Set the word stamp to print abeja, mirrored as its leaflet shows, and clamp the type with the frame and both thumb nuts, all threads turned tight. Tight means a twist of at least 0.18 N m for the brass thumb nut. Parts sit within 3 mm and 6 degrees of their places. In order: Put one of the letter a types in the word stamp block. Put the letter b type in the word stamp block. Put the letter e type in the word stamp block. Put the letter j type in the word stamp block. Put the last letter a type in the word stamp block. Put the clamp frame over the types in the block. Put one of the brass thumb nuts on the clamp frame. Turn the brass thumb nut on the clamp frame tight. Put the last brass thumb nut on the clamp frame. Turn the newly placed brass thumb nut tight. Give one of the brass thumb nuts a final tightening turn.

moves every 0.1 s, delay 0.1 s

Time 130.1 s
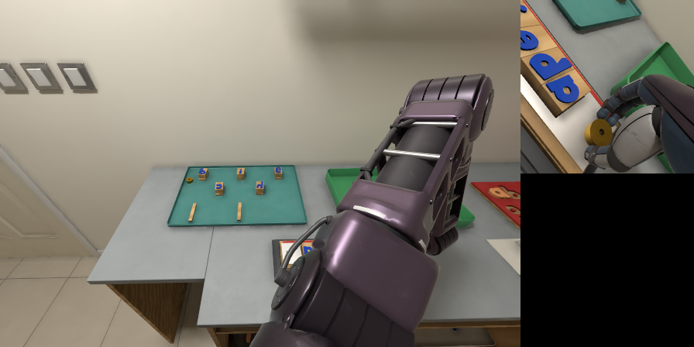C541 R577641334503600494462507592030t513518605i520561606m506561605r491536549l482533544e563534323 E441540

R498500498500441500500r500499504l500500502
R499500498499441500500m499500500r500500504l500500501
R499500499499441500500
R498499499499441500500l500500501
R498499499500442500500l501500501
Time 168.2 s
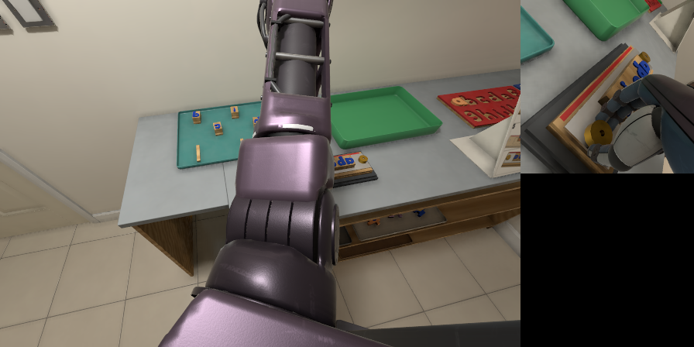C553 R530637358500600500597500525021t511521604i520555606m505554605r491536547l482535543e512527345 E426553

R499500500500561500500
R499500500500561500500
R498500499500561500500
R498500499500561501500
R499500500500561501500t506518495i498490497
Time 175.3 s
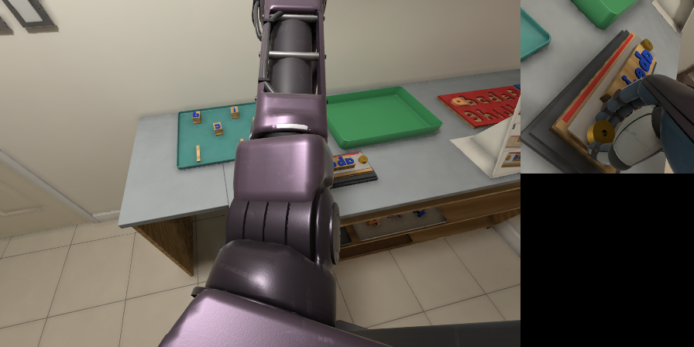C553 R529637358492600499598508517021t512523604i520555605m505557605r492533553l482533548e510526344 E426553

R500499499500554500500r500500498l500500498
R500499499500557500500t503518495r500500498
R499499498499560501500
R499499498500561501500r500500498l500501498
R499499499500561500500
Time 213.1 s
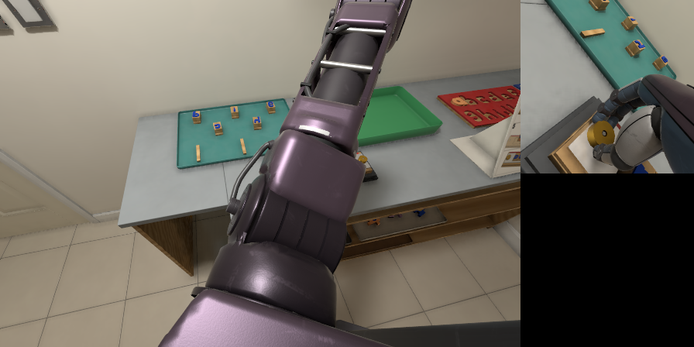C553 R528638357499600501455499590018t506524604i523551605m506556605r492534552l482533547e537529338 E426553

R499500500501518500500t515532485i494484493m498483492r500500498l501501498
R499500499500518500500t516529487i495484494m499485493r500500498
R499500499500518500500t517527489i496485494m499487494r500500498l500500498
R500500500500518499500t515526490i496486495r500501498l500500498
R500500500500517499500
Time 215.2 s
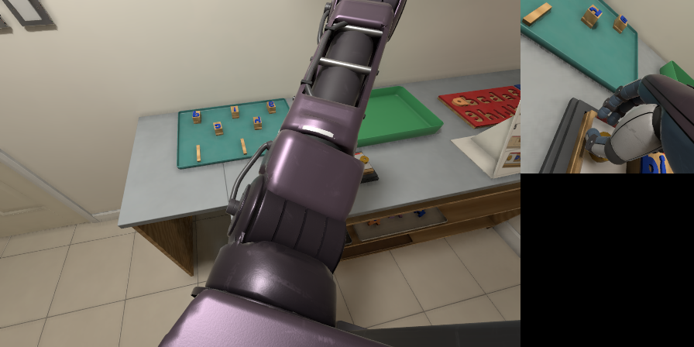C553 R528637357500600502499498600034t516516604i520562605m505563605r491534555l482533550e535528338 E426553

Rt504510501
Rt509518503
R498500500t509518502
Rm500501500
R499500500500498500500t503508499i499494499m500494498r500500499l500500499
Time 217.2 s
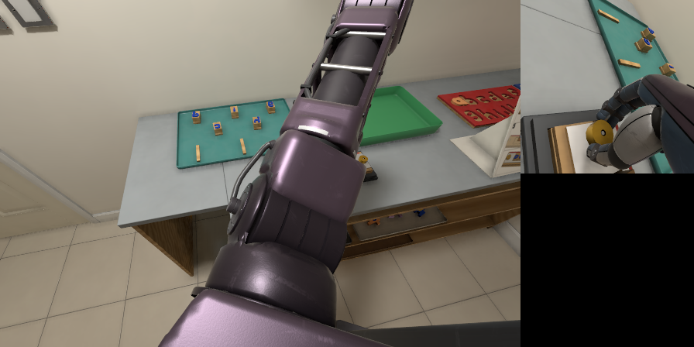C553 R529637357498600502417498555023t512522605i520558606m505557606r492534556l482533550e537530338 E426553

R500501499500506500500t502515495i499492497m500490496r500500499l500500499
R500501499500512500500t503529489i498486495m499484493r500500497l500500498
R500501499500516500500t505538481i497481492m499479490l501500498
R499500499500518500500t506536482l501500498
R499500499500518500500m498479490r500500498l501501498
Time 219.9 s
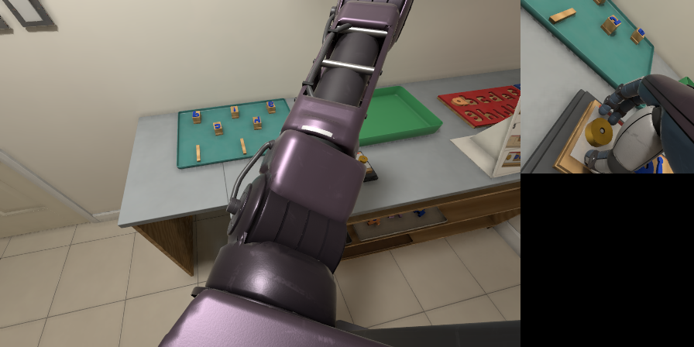C553 R529638357500600502480498598040t513513604i521566605m505565605r492534551l482534546e537528338 E426553

R499487500t500501501l500500501
R499479500t499504501r500500502e504480489
R499476499t498504500l501499502e505477486
R499483499
R499493499t499502500m500499501
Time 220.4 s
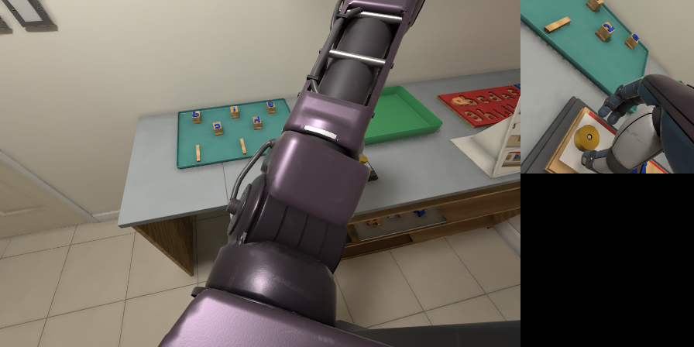C553 R529630357500600502480498598038t513513605i520564605m506564605r492533555l482533549e538521334 E426553

hold
hold
hold
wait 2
R500500499
hold
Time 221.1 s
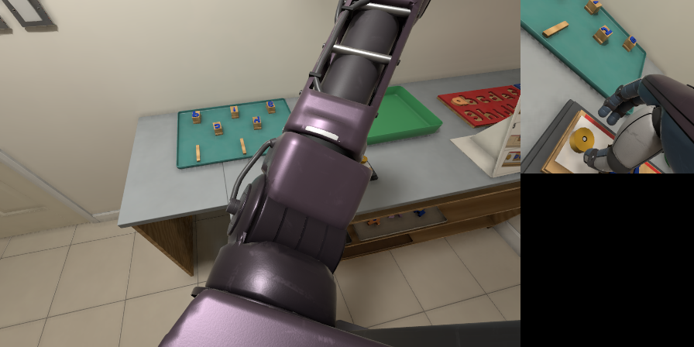C553 R529629357500600502480498598036t513515605i520564605m506563606r492534555l482533550e538519333 E426553

hold
hold
B498497496
B492487485
B483474471
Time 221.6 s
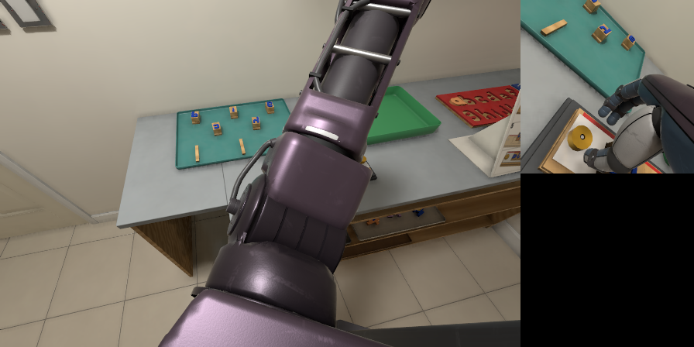C553 R530628357500600502480498598036t513515605i520564605m506563606r492534555l482533550e538519334 E426553

B475463459
R504501502 B470457451
B469457450
B472461456
B478469465
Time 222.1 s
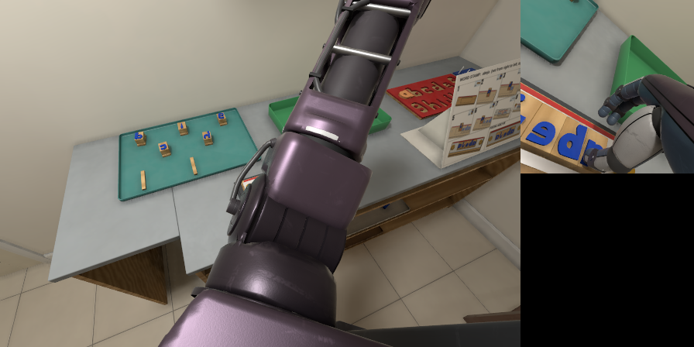C554 R529629357499600501480498598036t513515605i520564605m506563606r492534555l482533550e533519331 E426553

B487482478
hold
hold
hold
hold
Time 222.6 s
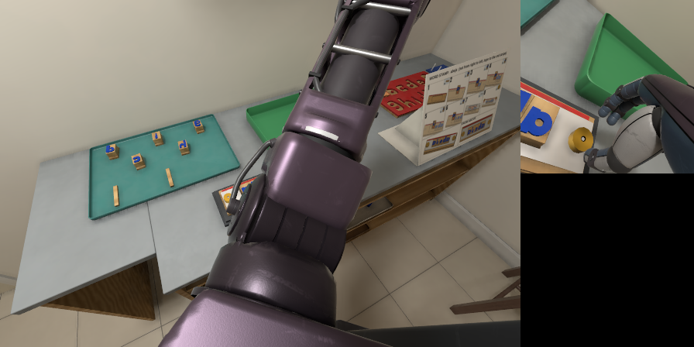C553 R529628357500600502480498598036t513515605i520564605m506563606r492534555l482533550e538519333 E426553

hold
hold
hold
hold
hold
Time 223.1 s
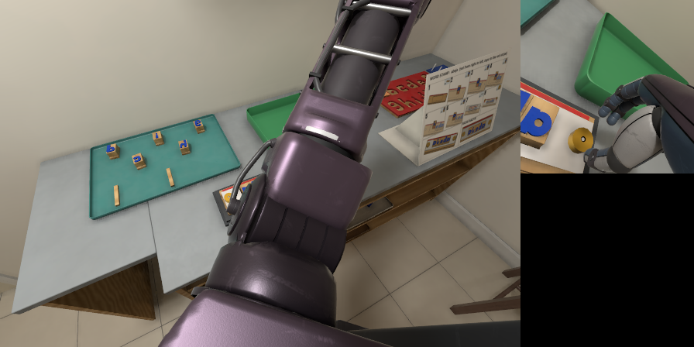C553 R529629357500600502480498598036t513515605i520564605m506563606r492534555l482533550e538519333 E426553

hold
R498502488501489499500
R497503478501476497500
R496503478502466496500
R496502485503460495500
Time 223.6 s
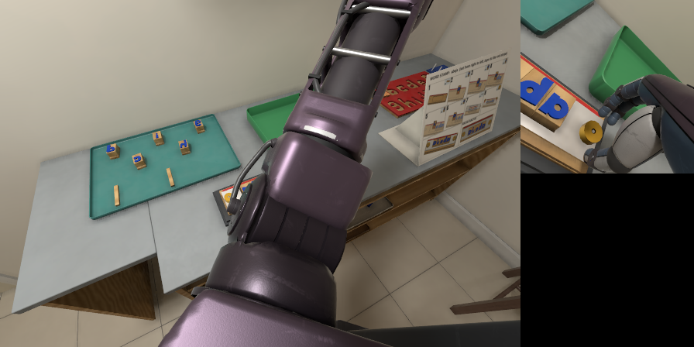C553 R529629352502600503459498591036t513515605i520564605m506563606r492534555l482533550e539520333 E426553

R496501492504457496500
R496500497503456497500
R497499501501456499500
R497499504500456499500
R498499507498456500500
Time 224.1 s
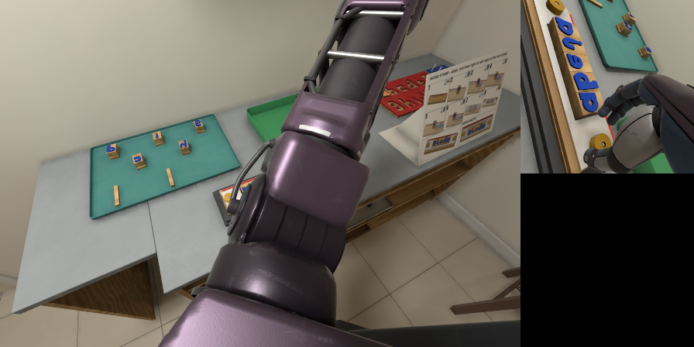C553 R528630350501599510407497538036t513515605i520564605m506563606r492534555l482533550e538521334 E426553

R498499509496457499500
R499500512494456498500
R500501514494458497500
R502501514495466498500
R503501512497477498500
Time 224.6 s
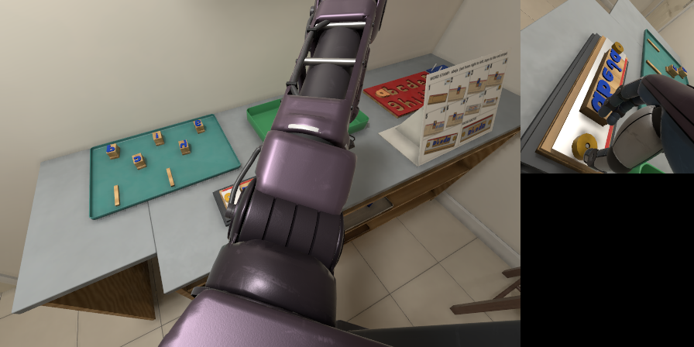C553 R528630356499600502406500465036t513515605i520564605m506563606r492534555l482533550e530527340 E426553

R503500507499488499500
hold
R499499499
hold
hold
hold
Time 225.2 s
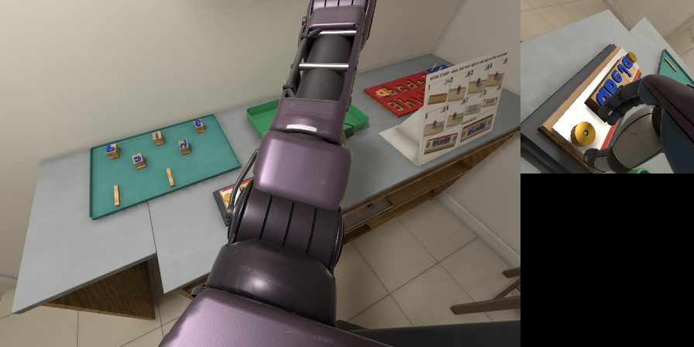C553 R529630358500600500413500451036t513515605i520564605m506563606r492534555l482533550e528531342 E426553

R499508496500500501500m500499500
R500516493499500501500t500508499i499497500m500495499r500500499
R500517494t500502500i500497500m500498500r499500500
R500513498t501511498i499495499m500494498r500500499l500500499
R499508499t500498500i500499500m500501500r500500501l500500501
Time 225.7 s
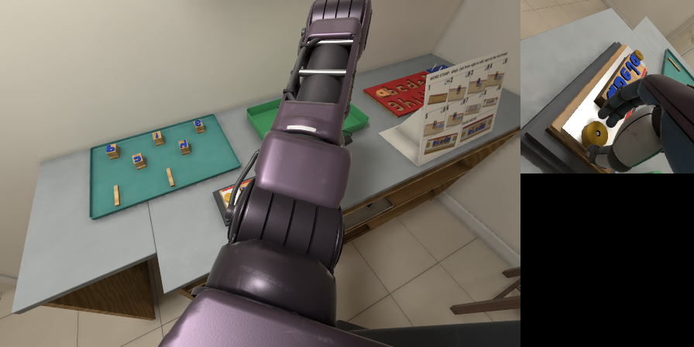C553 R529635357499600499413498451029t513519604i520561605m506560605r491534555l482533550e528535343 E426553

R499505499
Rt500495501l500500501
hold
hold
R499500499t500506500i500490500m500490500
hold
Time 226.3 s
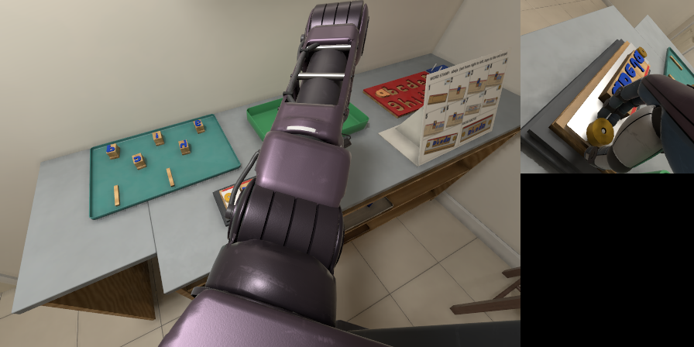C553 R529637357499600499413498451031t513517605i520561605m506561605r492534556l482533551e528537344 E426553

R499501499500501500500t500506500i500498500m500495500
R501501500501504500500t500507499i499497499m499497499r500500499l500500499
R501501500500510500500t502522493i498490497m499491496r500500498l500500498
R500501500500516500500t504533485i498482494m499483492r500500497l501500498
R500501499500519500500t505535482i497480492m499481490l501500498
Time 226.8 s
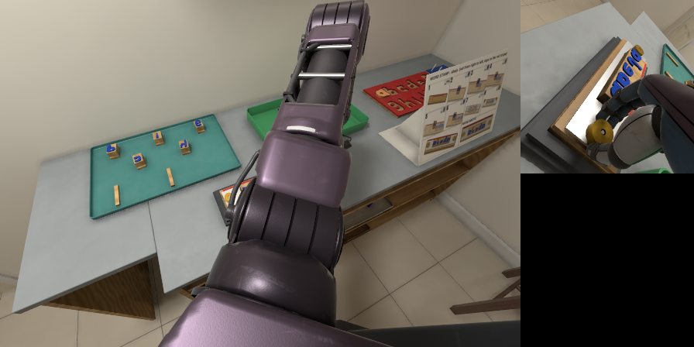C553 R529637357498600499410498456022t512522605i520556605m505557606r492534555l482533550e529537344 E426553

R499501499500520499500t505535482i497480492m499480490r500500497l501500498
R499500500500521499500t506535483m498479490
R499500500500521499500t508535483r500500498l500500498
R500500500501520500500t510536483r500500498l500500498
R499500500501520500500
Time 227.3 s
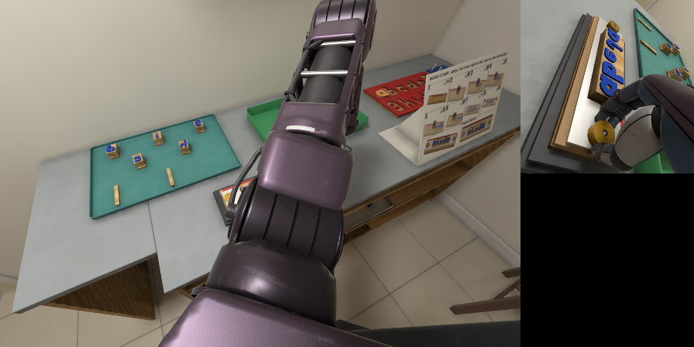C553 R529638357498600500401498489018t507524604i521553605m503555605r492533551l482533547e530535343 E426553

R499500500500520500500t513535482m502481491r500500498l500501498
R499500501500521500500
R499500501500521500500
R499500500500520499500t514534484i495481493m505485493r500501499l500501499
R499500500500520499500
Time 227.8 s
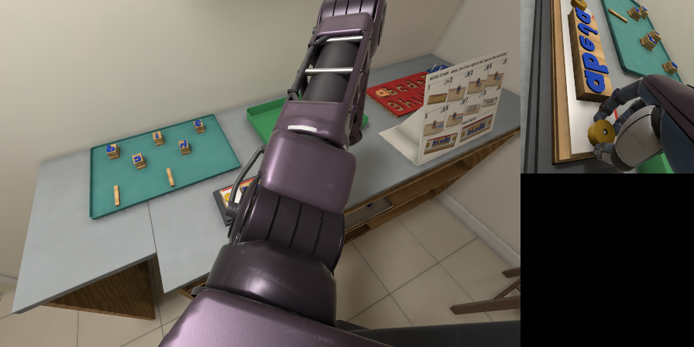C553 R529638357498600501403498524015t506525603i522553605m499552604r492533549l482534544e532533342 E426553

R499500500500521499500t515532485i495482493r500501499l500501499
R499500499500521500500t515530486i496482493m504485493
R499501499500520500500t516528487i497483493m504486493r500501499
R499501498500520500500t515527488i498483494m502488494
R498500497500520499500t515523491i497485495m501491496
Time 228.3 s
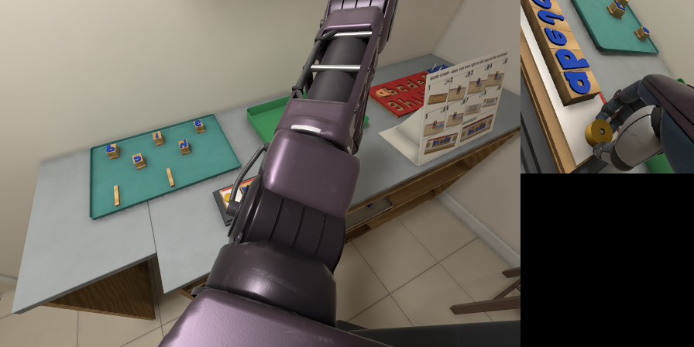C553 R529637357498600501417498556017t507524603i520555605m504553605r492535548l482535543e534531340 E426553

R498500497500520499500r499501499
R498500497499519500500t517524491m500490496
R498501497499513500500t517525490i497484494m499489495
Rt518527488i497482493m499488494
Rt518528487m500487494
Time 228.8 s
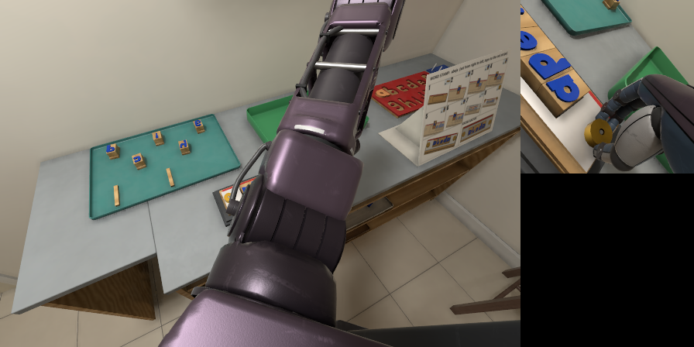C553 R529637357499600501438498578018t507524603i520555605m505554605r491536547l482535543e535529339 E426553

Rt519531486i497480493m500486494
Rt519532484i497480492m500486493
Rt511517495i498489497m499493497
R498501497500499500500t499500500i501500500m499500500
R497501496500494500500t499498500i501502500m499503500
R497500497500488499500t499496500i501503500m500505500
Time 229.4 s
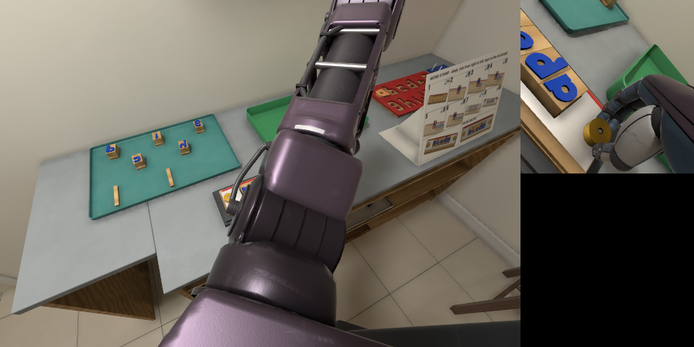C553 R529637357499600502438498579018t507524604i519556606m505553605r491536547l482535543e535529339 E426553

R498500498500478499500t503493500i500505499m500507500r500500501l500500501
R499500499500466500500t505493500i500505499m501506500r500498505l500498504
R500500500500458500500t505496501i500503500r500499504l500499503
R500500500500455500500t505499501i500500501m501500500r501498504l501498504
R499499499499464500500t502501500i500499500r500500504l501499503
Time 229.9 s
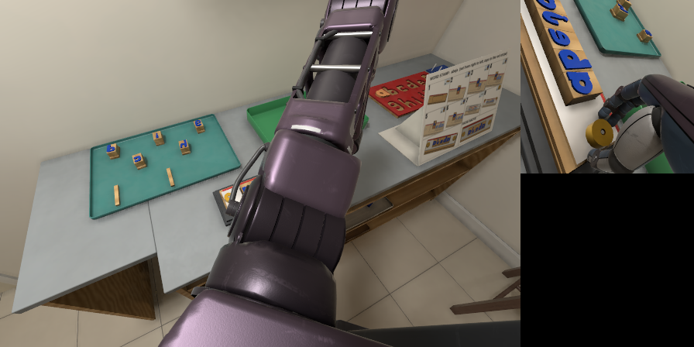C553 R529637357498600502410498544034t510516604i520562605m505562605r491534550l481534546e534531340 E426553

R499499499499481500500t501501500r500500504l501499503
Rt500501500i500499500
R499500499l500500501
hold
Rt500505500i500495500m500495500
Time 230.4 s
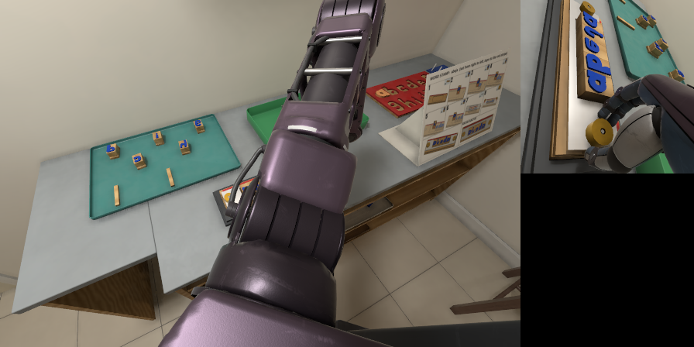C553 R529637357498600500401498512031t513517604i520561606m506561605r492534555l482533550e532533342 E426553

R499500499t500510500i500494500m500490500
Rt500507500i500494500m500495500
R499501499501502499500t500499500i500498500m500499500
R499501499500504499500t501514496i499493498m499493497r500500499l500500499
R500501499500510500500t503528489i498486495m499487494r500500497l500500498
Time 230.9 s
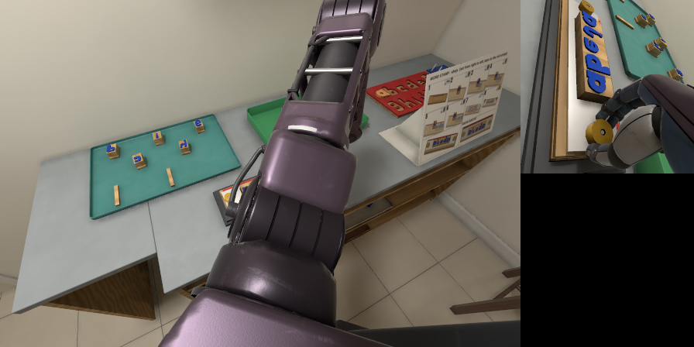C553 R529637357498600501401498514024t512520605i520557606m506557606r492534555l482533550e532533342 E426553

R500501499500515500500t505537482i498481493m499482491l501500498
R499501499500517500500l501501498
R499500499500518499500t507536482i497481493m499481492r500500498l501501498
R499500499500518499500t508533485i496483494m499483493r500500498
R499500499500518500500t511536482i496483493m499481491r500500498l500500498
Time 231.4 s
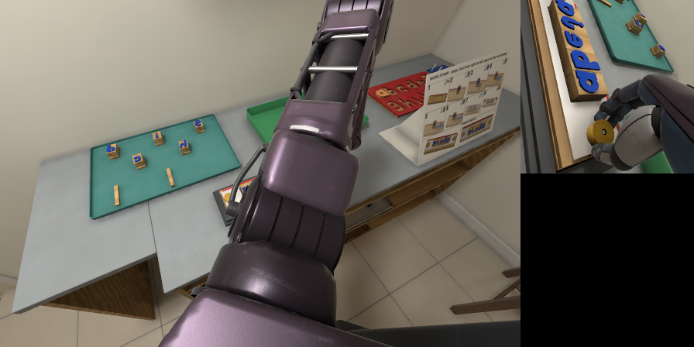C553 R529638357498600501407498536019t508523604i522554605m506556605r492534552l482533547e533532341 E426553

R500500500500518500500r500500498l500500498
R500500499500518500500t515535483i496484494m497481492r500500498
R499500499500518499500t516534484i496485495m495482492r500501498l500500498
R500500499500519499500t519533485i496486495m496483493l500501499
R500500500500519500500t519531486r500501499l500501499
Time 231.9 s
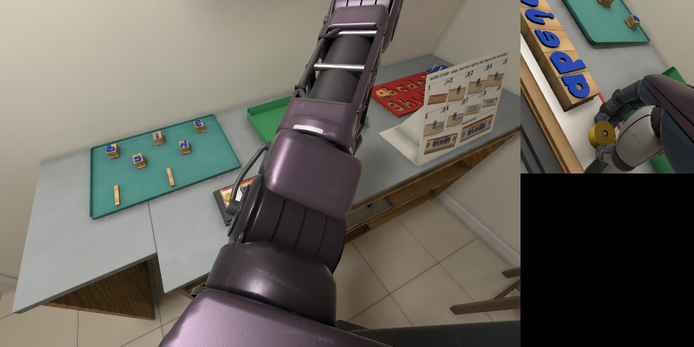C553 R529638356499600502424498566017t504524603i521553605m504556605r492534548l482534544e535530340 E426553

R500500501500517500500t519530486i497487495r500501499
R500500500500511500500t519530486l500501499
R500500500500505500500t520530487m499483493
Rt520529487
Rt520529487
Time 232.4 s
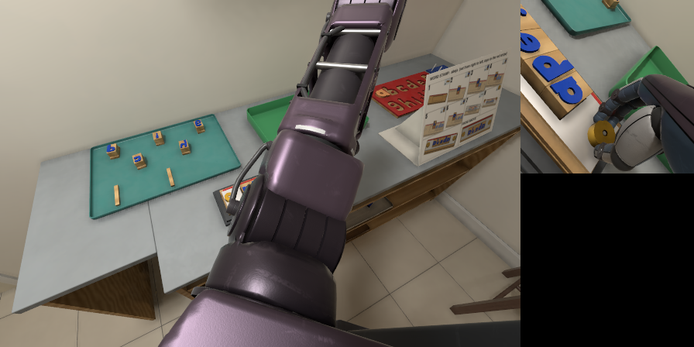C553 R529638356499600502438498578018t506524604i522553605m506556605r492536547l482535543e536529339 E426553

Ri495487495m499484493
Rt510515496i497493498m499491497
R499501500500500500500t498500500i500499500m500499500
R499501500500495500500t498498500i501501500m500502500
R500501500500489500500t499497500i501504500m500504500
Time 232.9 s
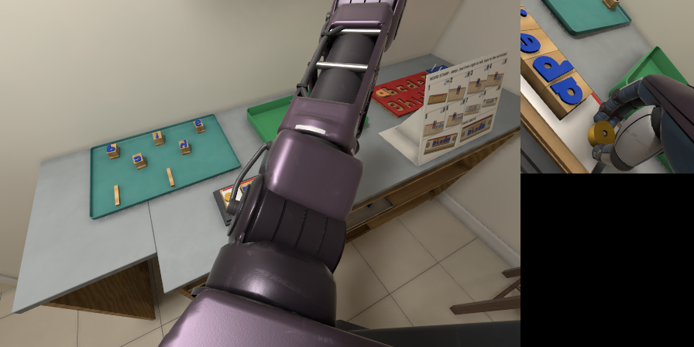C553 R529637357499600502437498578021t506522604i522554605m506557606r492536547l482535543e536529339 E426553

R500500500500479500500t502493500i500507500m500507500r500500501l500500501
R500500501500466500500t504493500i499508500r500499504l501497503
R500500500500458500500t506495500i498504500m500501500r500499503l500499503
R500500499500455500500t506497500i498501500m500498500r500499505l500499505
R500500499500465500500t503501501
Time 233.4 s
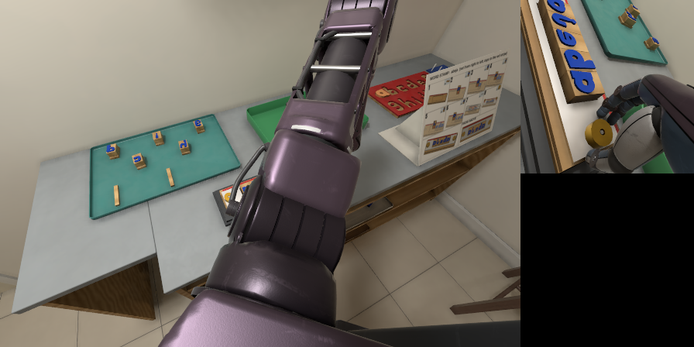C553 R529637357498600501407498536035t511515604i521562605m505563605r492535550l482534546e534531340 E426553

R499500499500482500500t500502501m500498500r500499504l501499503
Rr500500502l501499502
Rt499502500r500500502l500500501
Rl500500501
Rt500506500i500494500m500495500
Ri500490500
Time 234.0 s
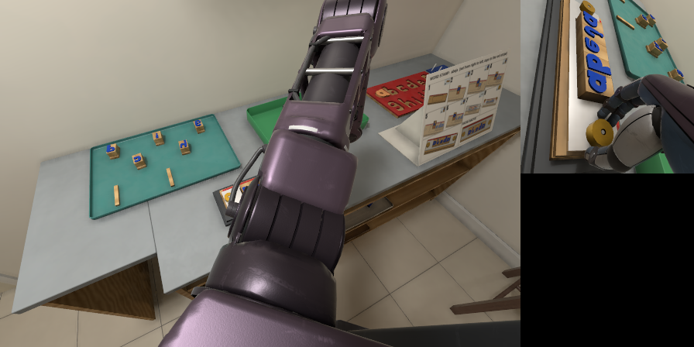C553 R529637357498600501401498513031t512518605i520561605m505560605r492534556l482533550e532533342 E426553

R500500499t500506500i500495500m500495500
R500501499500501499500t500501500i499500500
R500501499500504499500t501515496i498493498m500493498r500500499l500500499
R500501499500510500500t503528489i498485495m499487494r500500497l500500498
R500501499500515500500t505537481i497479492m499482491l501500498
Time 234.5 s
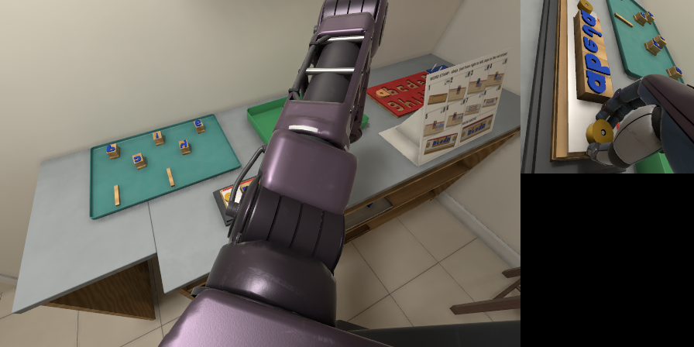C553 R529637357498600501401498517021t512522605i520556606m506556606r492534555l482533550e532533342 E426553

R499501499500517500500t506536482l501500498
R499500499500518499500t508536482m499481491r500500498l501500498
R499500500500518499500t511536482r500500498
R500500500500518500500r500500498l500500498
R500500500500518500500
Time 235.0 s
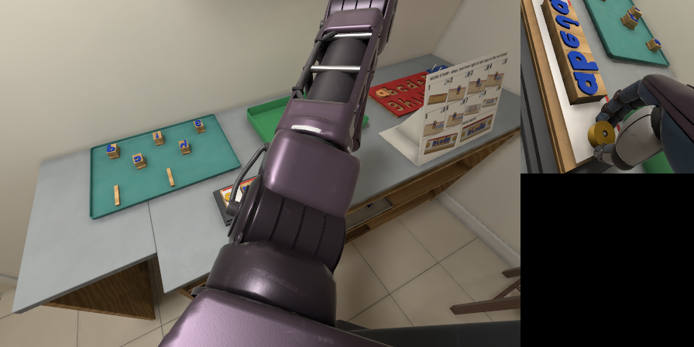C553 R529638356499600501409498542019t505524604i519554605m505556605r492534552l483533547e534531340 E426553

R500500500500519500500t517534484i498484494m499482492r500500498l500500498
R500500500500519499500t518533485m499483493r500500498
R500500500500519499500t519531486i498485495m499484493r500500498l500501498
R500500499499518500500t521530487i497486495m500486494r499501498
R500500499499517500500t521528488m501487494
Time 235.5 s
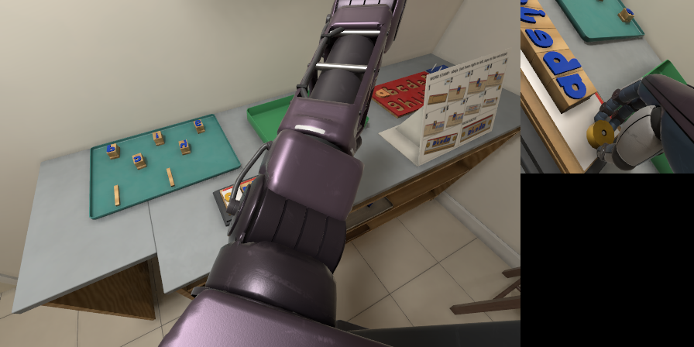C553 R529638357499600502429498570016t503525603i522553605m503555605r492534549l482533544e536530339 E426553

R499500498500512500500t521527489i496487495l500501499
Rt520526489r500501499
Rt518526489i496485495
Rt516528487i496482493m500485493r500501499l500501500
Rt516532485i496480492m500484493r500501500
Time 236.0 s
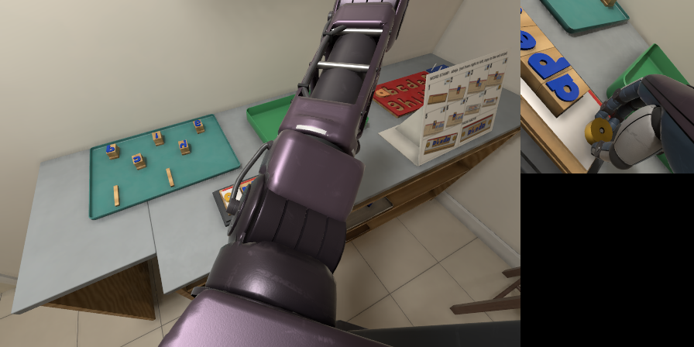C553 R529637357499600502439498579018t510525604i520556606m505555605r492535547l482535543e536529338 E426553

Rt509517495i498489497m500492497
Rt499500500i501500500m499500500r500499500l500499500
Rt499498500i501502500m499502500r500499500
Rt501496500i500504500m500504500
Rt503488500i500510500m500510500r500500501l500500501
Rt505475500i501522499m500523499r500499505l500500503
Rt506474499i500523498m500519499l501498503
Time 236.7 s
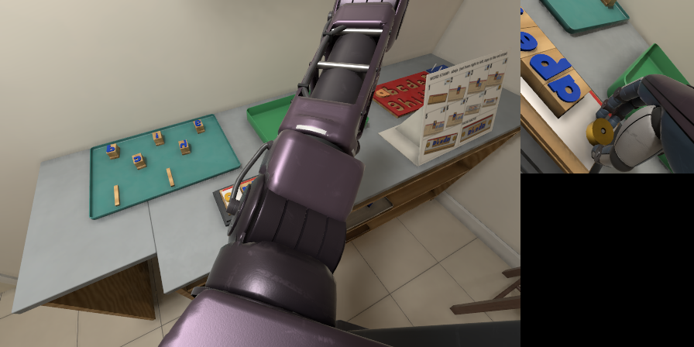C553 R529637356499600501439498579028t508521604i521561606m505560605r492535547l481534543e536529339 E426553

Rt505478498i498510499m501509500l501499504
Rt502495499i498499500m501500500r500500502l500500503
Rt499505501i499495501r500500502l500500503
Rt498508501
Rm500499500r500500502
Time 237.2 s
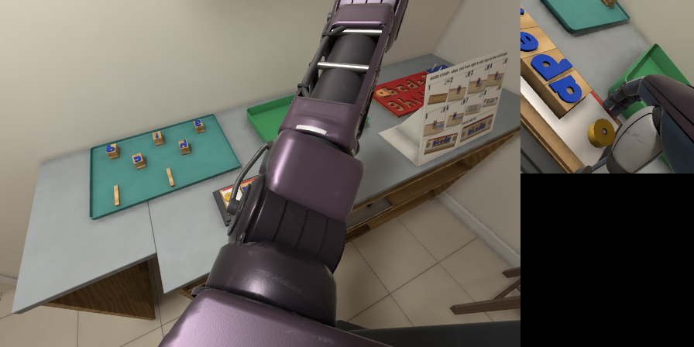C553 R529638356499600501439498579067t514497604i520577605m506577605r492534553l482533548e536529339 E426553

R499497500i500499500
R499491500l500500501
R499483499r500500501
R499476499
R495471497e503472485
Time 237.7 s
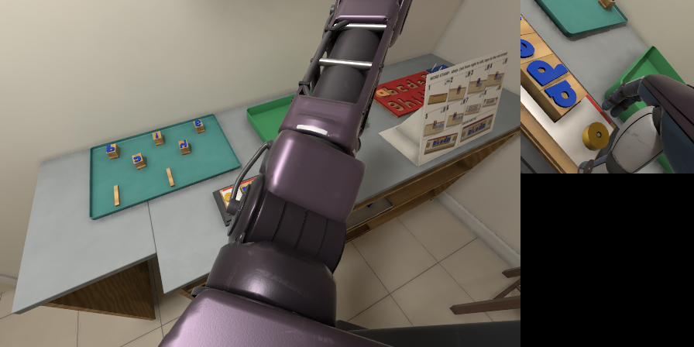C553 R529635357499600502439498579060t512503604i520576605m506576605r492534555l482533550e536526337 E426553

R488467494e501467481
R483464491
R481463490
R480463491
R480464491
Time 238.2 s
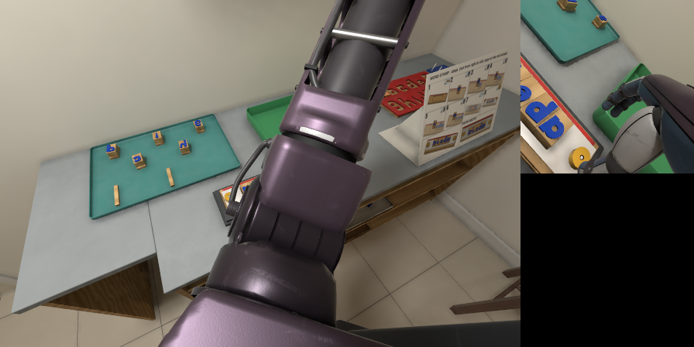C553 R523617354499600502439498579060t512503604i520575605m506576605r492534556l482533550e535509328 E426553

R484472493
R491485495
R497496498
hold
hold
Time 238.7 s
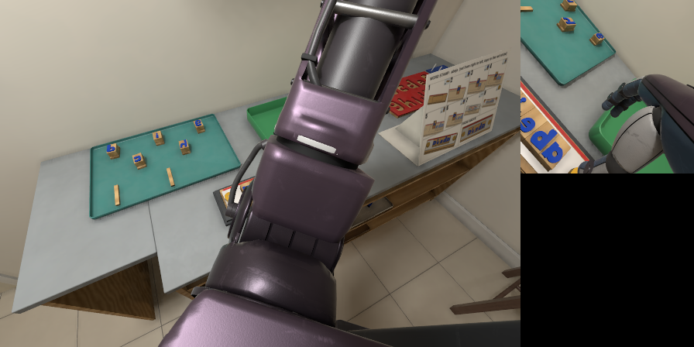C553 R518606351499600502439498579060t512503604i520575605m506576605r492534556l482533550e531498320 E426553

hold
hold
hold
hold
hold
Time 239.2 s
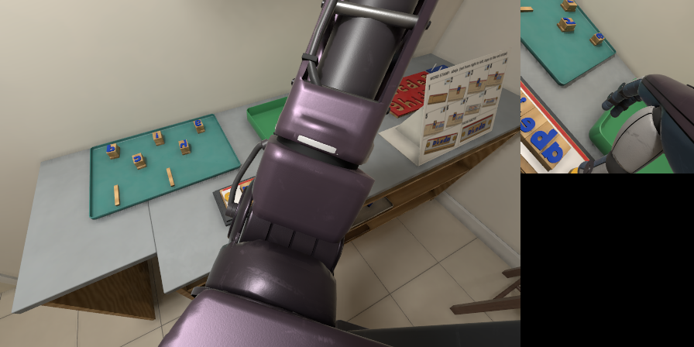C553 R518606351499600501439498579060t512503604i520575605m506576605r492534556l482533550e532498320 E426553

hold
hold
hold
hold
hold
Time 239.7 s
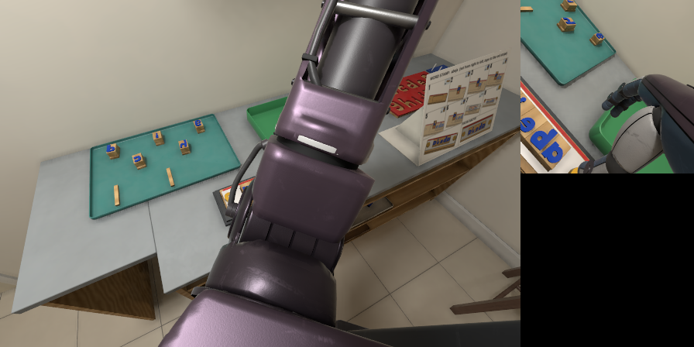C553 R518606351499600501439498579060t512503604i520575605m506576605r492534556l482533550e532498320 E426553

done
